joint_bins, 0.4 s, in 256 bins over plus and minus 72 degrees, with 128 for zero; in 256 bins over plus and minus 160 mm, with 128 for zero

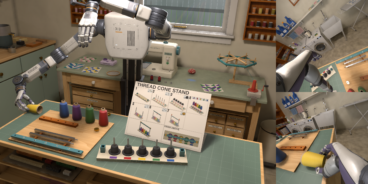R joints -10 51 11 47 128 -68 -43, 383 -559 25, 16 78 -60, 98 -20 0, 40, tips 15 18 125, 24 74 126, 6 73 125, -10 40 62, -21 39 56. L joints 111 2 -77 78 71 -98 73, 558 -96 519, 0 0 -100, -100 0 0, 96, tips 15 12 123, 21 -106 124, 4 -106 125, -13 -107 122, -28 -104 102. Torso joints 810. Base. Camera 1807 389 840, -90 -16 -40, -19 98 2

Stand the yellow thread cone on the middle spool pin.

120 132 130 137 133 131 132 67 128 128 128 128 127 128 128 127 128 128 128 126 128 128 126 128 128 128 128 128 128 128 255 128 128 128 128 128 128 128 128 128 128 128 128 128 128 128 127 128 128 128
